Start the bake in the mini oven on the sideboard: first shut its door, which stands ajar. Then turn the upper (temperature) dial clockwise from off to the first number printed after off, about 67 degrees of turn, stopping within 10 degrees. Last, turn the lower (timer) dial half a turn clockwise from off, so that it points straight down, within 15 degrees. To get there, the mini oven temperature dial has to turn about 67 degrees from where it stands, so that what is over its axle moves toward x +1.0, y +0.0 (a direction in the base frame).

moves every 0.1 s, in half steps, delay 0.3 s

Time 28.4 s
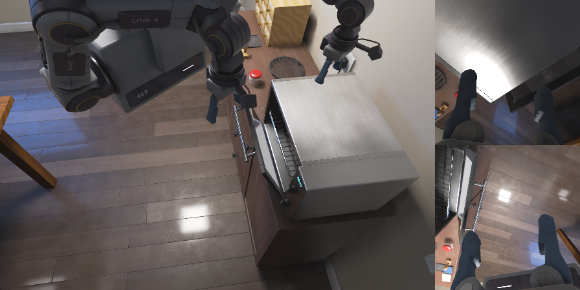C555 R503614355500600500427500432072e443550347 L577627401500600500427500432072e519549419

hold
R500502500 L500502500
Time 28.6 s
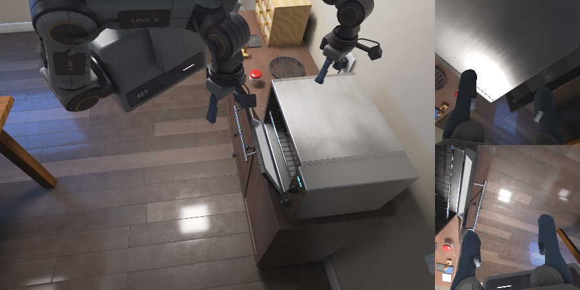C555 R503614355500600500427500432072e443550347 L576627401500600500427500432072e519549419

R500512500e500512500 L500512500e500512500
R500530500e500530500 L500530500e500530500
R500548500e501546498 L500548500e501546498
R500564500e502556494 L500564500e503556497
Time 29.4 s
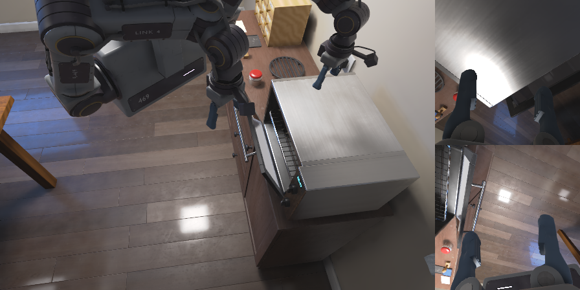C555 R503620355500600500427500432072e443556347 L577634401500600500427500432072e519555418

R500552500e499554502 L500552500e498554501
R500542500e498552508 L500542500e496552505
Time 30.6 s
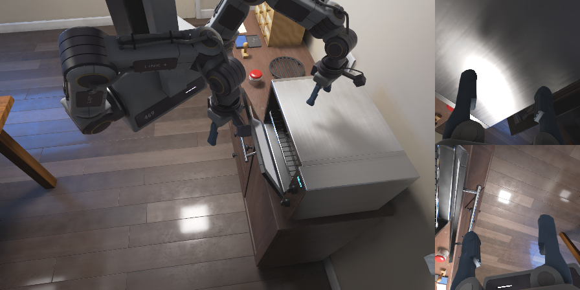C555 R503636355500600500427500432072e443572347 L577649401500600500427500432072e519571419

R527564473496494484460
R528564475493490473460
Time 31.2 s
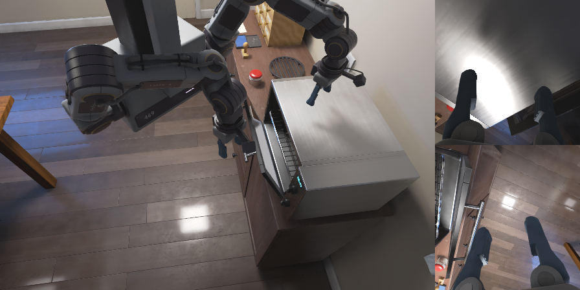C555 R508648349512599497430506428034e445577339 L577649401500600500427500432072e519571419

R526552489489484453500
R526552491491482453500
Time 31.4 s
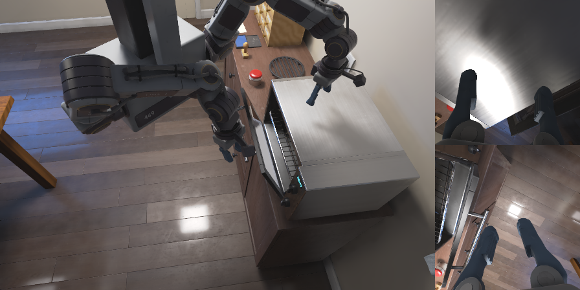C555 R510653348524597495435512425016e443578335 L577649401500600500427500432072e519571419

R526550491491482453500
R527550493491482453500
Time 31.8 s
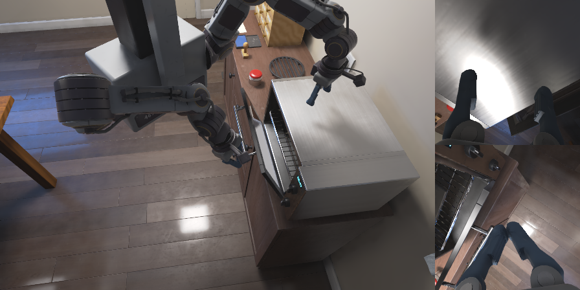C555 R515661346548587493447523418000e443582329 L577649401500600500427500432072e519571419

R528548496490484451500
R528548496491484453500
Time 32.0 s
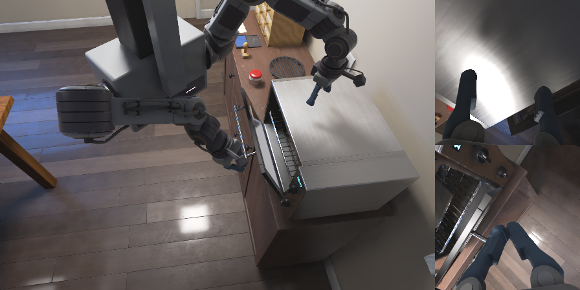C555 R517665346559580494454527415000e443585325 L577649401500600500427500432072e519571419

R528548496491484453500
R531546495489484453500
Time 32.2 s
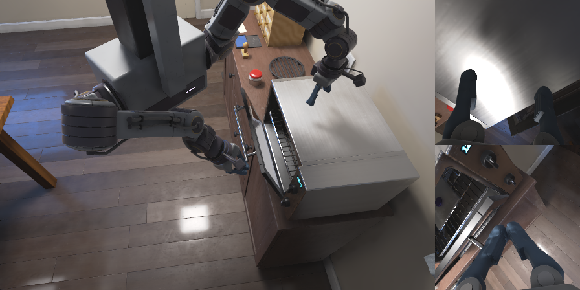C555 R520669346570571495462530412000e445590322 L577649401500600500427500432072e519571419

R533544495489486453500
R537542494489486453500
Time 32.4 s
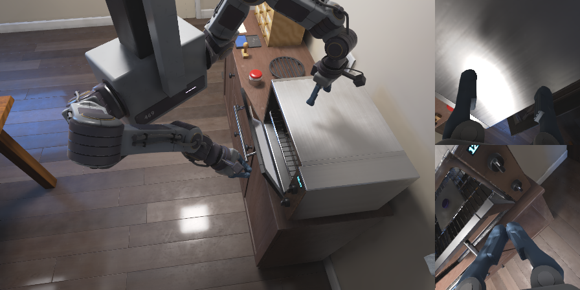C555 R522673346578562497471532410000e446597317 L577649401500600500427500432072e519571419

R539538495489486453500
R545530497487486452500
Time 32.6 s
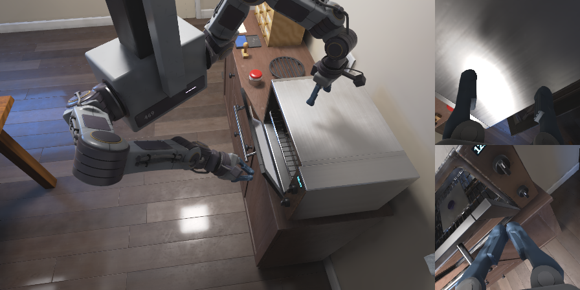C555 R524676346584554499477533408000e446601315 L577649401500600500427500432072e519571419

R548520500487486452500
R553508503488484450500
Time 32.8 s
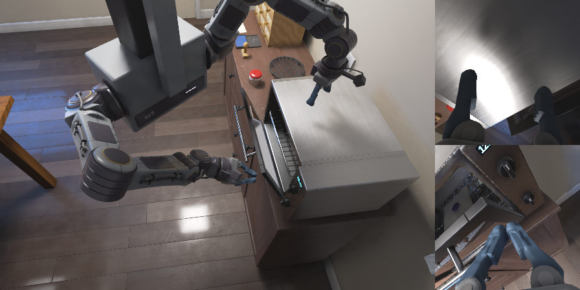C555 R528680346591541502487533406000e448615311 L577649401500600500427500432072e519571419

R557500506488484450500
R558496509488486455500
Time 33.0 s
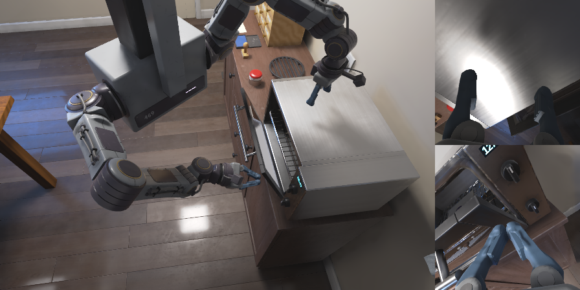C555 R532683345595529504495531405000e451624311 L577649401500600500427500432072e519571419

R559494511491488462500
R559494511
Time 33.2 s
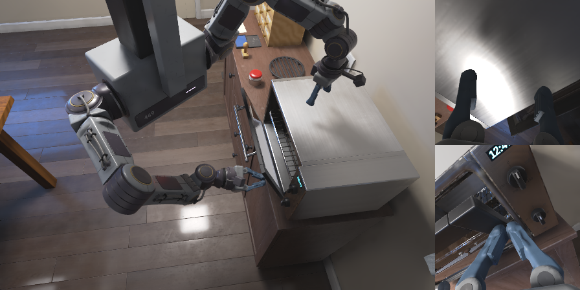C555 R536683346598520507501529404000e452627312 L576649401500600500427500432072e519571419

R555496510498496487500
R550498507500498494500
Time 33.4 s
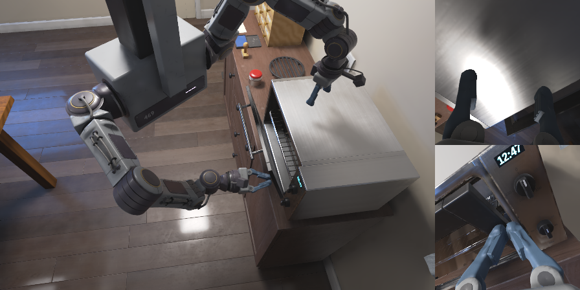C555 R541683347599506511509524403000e456637316 L576649401500600500427500432072e519571419

R542498506
R536498505
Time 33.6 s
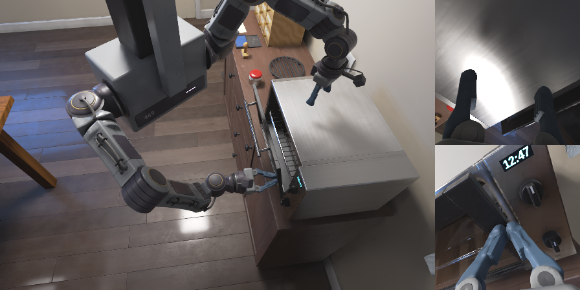C555 R546682347599501513512523403000e458640318 L577649401500600500427500432072e519571419

R530498505
R520500502
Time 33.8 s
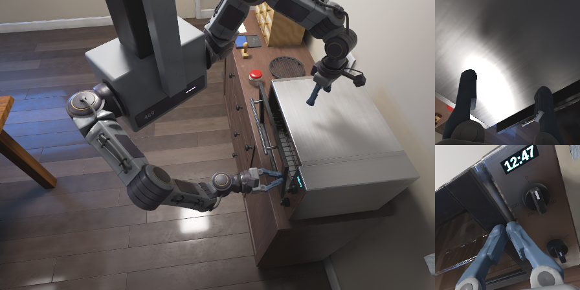C555 R550682348599500513513523403000e460641320 L577649401500600500427500432072e519571419

hold
hold
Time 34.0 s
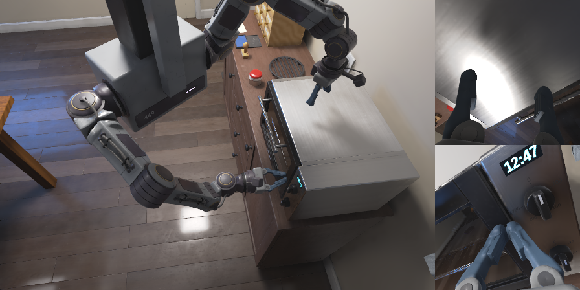C555 R553682348599500513513523403000e461641321 L577649401500600500427500432072e519571419

hold
hold
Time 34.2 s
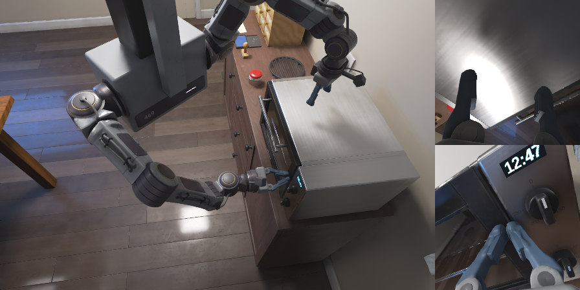C555 R554682348599500513513523403000e462642322 L577649401500600500427500432072e519571419

R484500499500500500525e487504488
R464500494500500500540e479496479
R449496476500500500540e470488468
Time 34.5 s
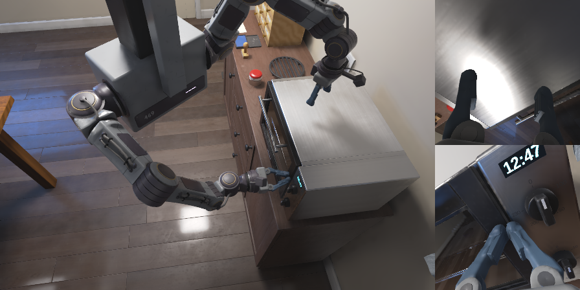C555 R554682348599500513513523403000e462642322 L577649401500600500427500432072e519571419

R446490459500500500540
R468484440498500499537
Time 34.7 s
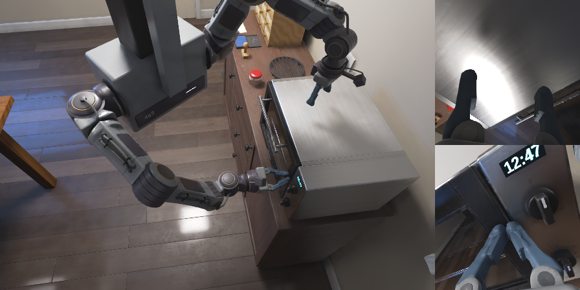C555 R552682348599500513513523403004e460642320 L577649401500600500427500432072e519571419

R497480432500500500527
R527482445
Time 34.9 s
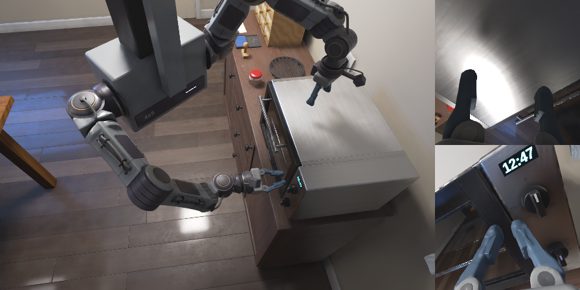C555 R548682347599500513513523403016e459641319 L577649401500600500427500432072e519571419

R544488465500500500504
R546494487
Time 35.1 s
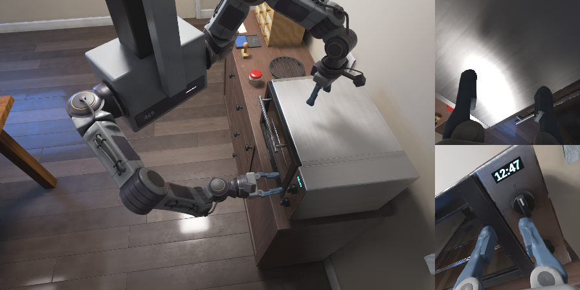C555 R545681342599500513512523403034e456639316 L576649401500600500427500432072e519571419

R540496497
R527498502
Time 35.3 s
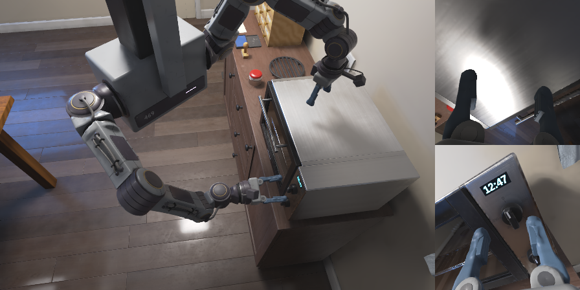C555 R549679337599500513513523403043e456637316 L577649401500600500427500432072e519571419

hold
hold
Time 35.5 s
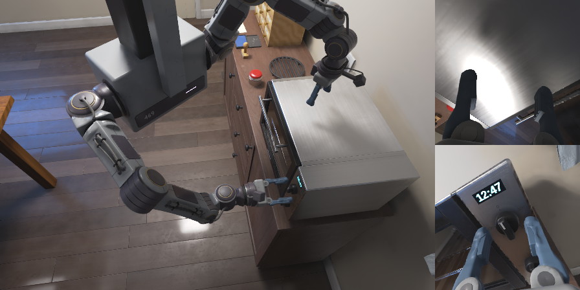C555 R553679336599500513513523403042e458638317 L577649401500600500427500432072e519571419

R502500501500500500460
R500500500500500500460
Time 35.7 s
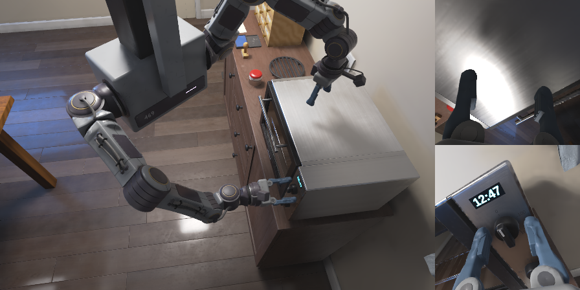C555 R554679336599500513513523403042e458638318 L577649401500600500427500432072e519571419

R500500500500500500460
hold
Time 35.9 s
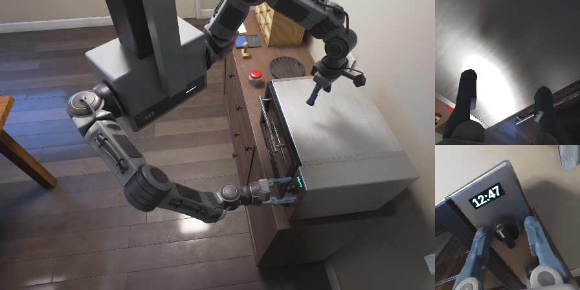C555 R554679336599500513513523403042e458638318 L577649401500600500427500432072e519571419

hold
hold
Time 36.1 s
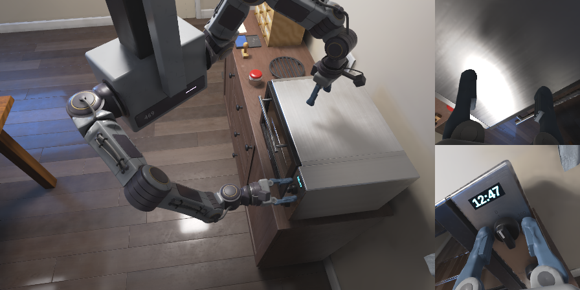C555 R554679337599500513513523404030e459638318 L577649401500600500427500432072e519571419

hold
hold
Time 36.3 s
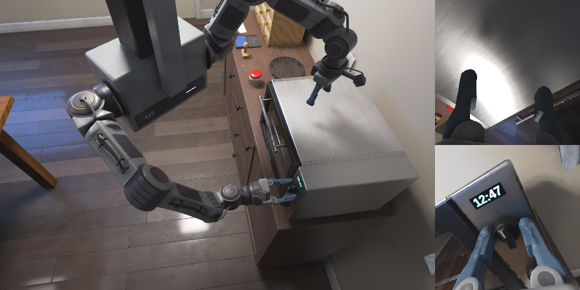C555 R554679337599500513513523403030e459638318 L577649401500600500427500432072e519571419

R501500498504500499500
R501500498524500503500
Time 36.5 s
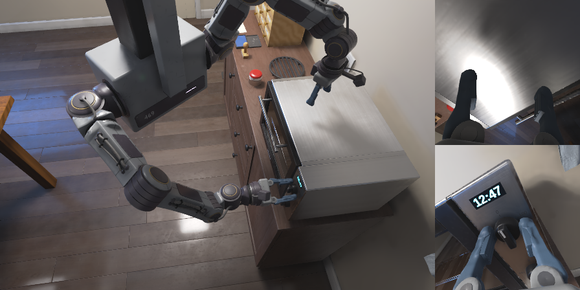C555 R554679337599500513513523403029e459638318 L577649401500600500427500432072e519571419

R501500498552500507500
R501500498588500512500
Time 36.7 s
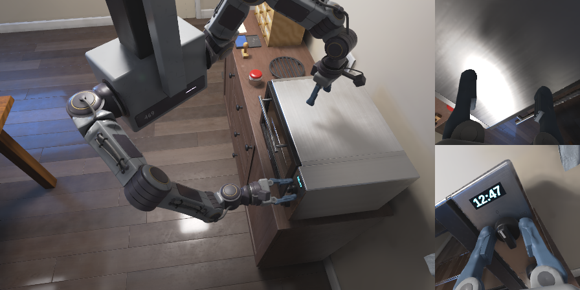C555 R554679337599500513513523404029e459639318 L577649401500600500427500432072e519571419

R501500498616500516500
R501500498628500517500
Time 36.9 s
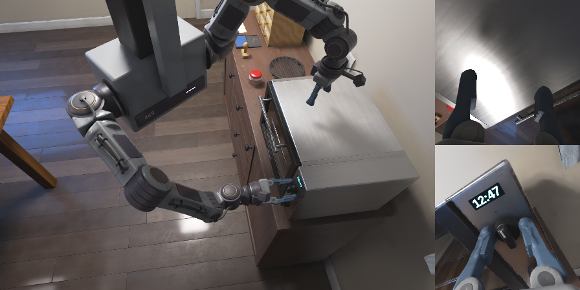C555 R554679337599500513512533406029e458639318 L576649401500600500427500432072e519571419

R501500498629502516500
R501500498612502515500
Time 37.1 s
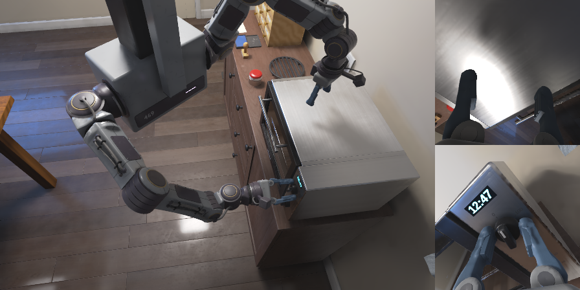C555 R554679337599500513511552415029e457640317 L576649401500600500427500432072e519571419

R501500498590502512500e477530493
R501500498557500506500
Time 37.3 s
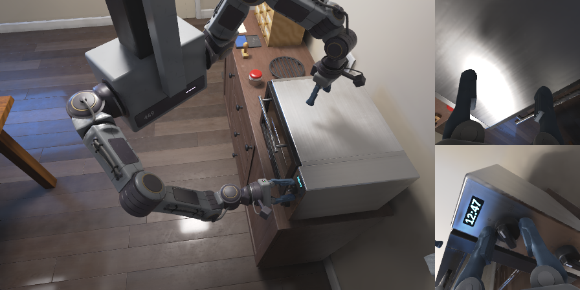C555 R554679337599500514507584446029e454644316 L576649401500600500427500432072e519571419

hold
R501500498510500501500
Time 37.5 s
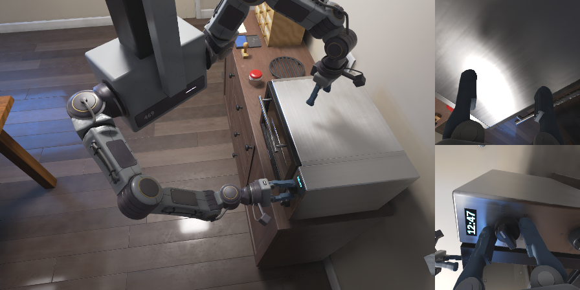C555 R554679337599500513504596472029e452646315 L576649401500600500427500432072e519571419

hold
hold
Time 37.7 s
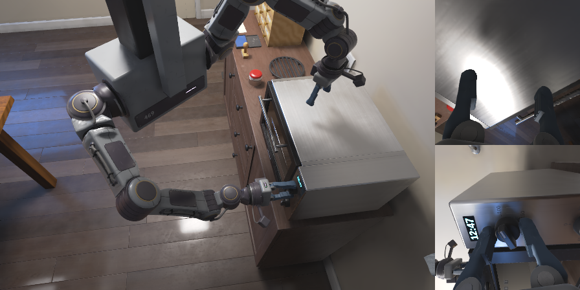C555 R554679337599500513502599483029e451648315 L577649401500600500427500432072e519571419

hold
R500500500500500500519
